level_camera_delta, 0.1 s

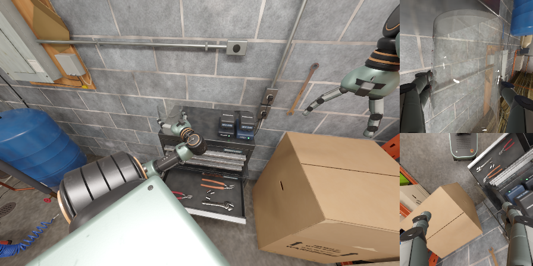R 404 242 318, 0 100 0, -69 0 72, 126, tips 0 -75 146, 12 74 147, -12 74 147. L -147 393 542, -57 4 82, -82 -7 -57, 106, tips 0 60 146, 12 -62 147, -12 -63 148. Camera 1583, 0 68 73, 100 0 0

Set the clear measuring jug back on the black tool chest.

R500500500 L504506547497503491485t500481502i500520502m500512502
